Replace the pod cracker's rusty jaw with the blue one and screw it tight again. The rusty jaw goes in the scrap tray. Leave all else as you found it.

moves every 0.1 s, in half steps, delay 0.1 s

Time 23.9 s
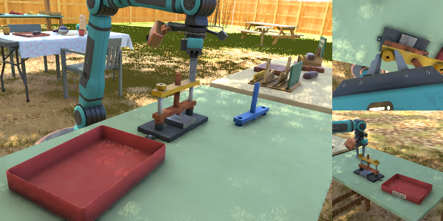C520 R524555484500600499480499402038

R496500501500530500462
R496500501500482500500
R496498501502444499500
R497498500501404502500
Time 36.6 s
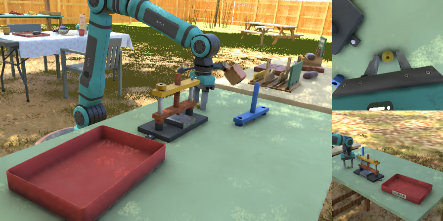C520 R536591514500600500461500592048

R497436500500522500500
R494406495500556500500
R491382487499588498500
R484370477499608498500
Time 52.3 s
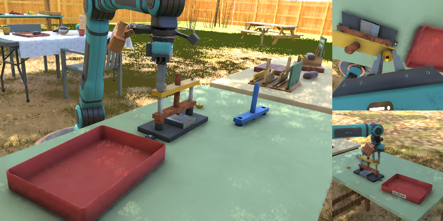C520 R498556449500600500500500400027

R497500500500356500500
R497500500498356501500
R497500500498356501500
R497500500498356501500
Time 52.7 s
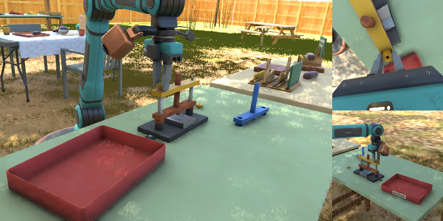C520 R498556449500600500574500433027

R497500500498356501500
R497500500498356501500
R497500500498356501500
R497500500498356501500
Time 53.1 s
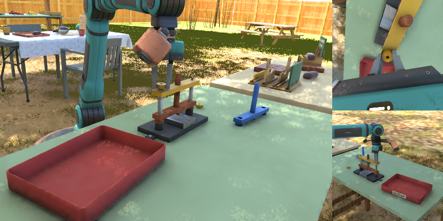C520 R499555449500600500600500509027

R497500500500356500500
R497500500500356500500
R497500500500356500500
R497500500500358500500
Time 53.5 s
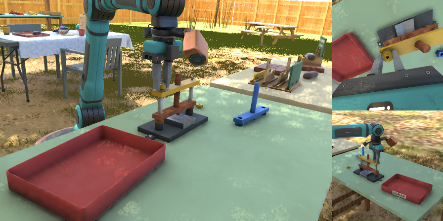C520 R499555449500600500560500580027

R497500500500358500500
R497500500500356500500
R497500500500356500500
R497500500500356500500
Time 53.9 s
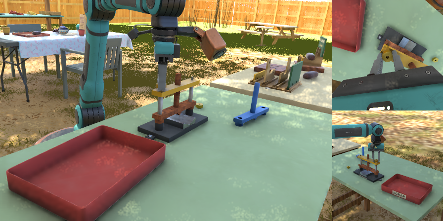C520 R499555449500600500482500598027

R497500500500356500500
R497500500500356500500
R497500500500358500500
R497500500500374500500
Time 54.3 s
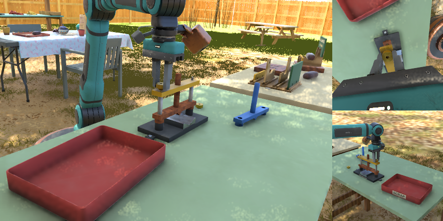C520 R499555449500600500415500553027

R497500500500396500500
R497500500500432500500
hold
hold
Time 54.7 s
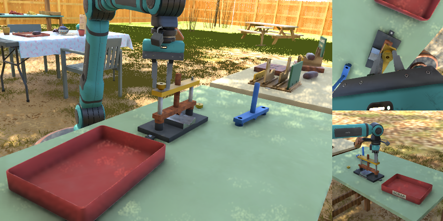C520 R498555449500600500400500492027

hold
hold
hold
R497500500499528498511
R497500500499560498500
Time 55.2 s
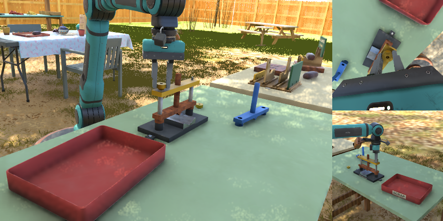C520 R498555449500600500401500487027

R497500500499596498500
R496500501500620500500
R497500502500636500500
R498500501500642500500
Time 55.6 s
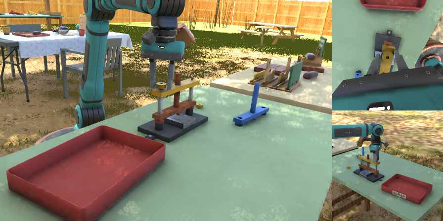C520 R498555449500600500405500532038

R498500501499644498500
R497498500499644498500
R496498501499644498500
R497498500499644498500
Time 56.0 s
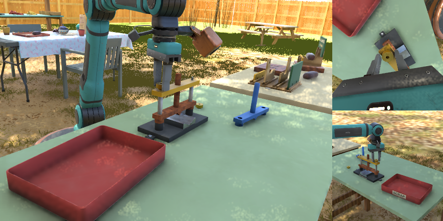C520 R499556449499600500459500591038

R497500500499644498500
R497500500499644498500
R497500500499644498500
R497500500499644498500
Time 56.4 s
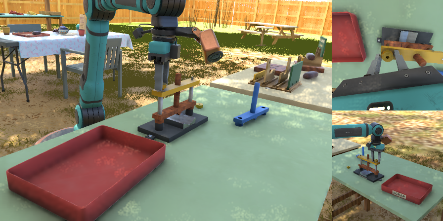C520 R498555449500600500539500592038

R498500501500644500500
R497500502500644500500
R497500502500644500500
R497500500500644500500
